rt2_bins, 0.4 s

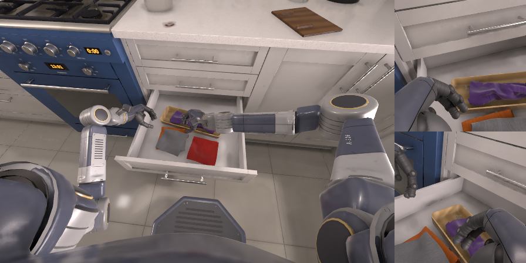R 493 96 126, -9 47 -88, 91 39 12, 33, tips 15 23 125, 24 71 125, 6 71 125, -10 40 66, -21 39 59. L 488 255 147, 2 -50 -87, -100 -4 0, 32, tips 15 -24 124, 24 -71 125, 6 -70 125, -10 -40 66, -21 -40 59. Base. Head 6 57. Camera 102 8 703, 54 5 -84, 10 -100 0

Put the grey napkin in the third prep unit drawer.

0 114 127 121 127 113 176 164 128 128 128 128 128 128 128 127 128 128 128 128 128 128 128 115 131 133 128 128 128 188 128 123 127 128 129 128 128 131 127 128 128 127 128 128 128 128 128 128 128 128
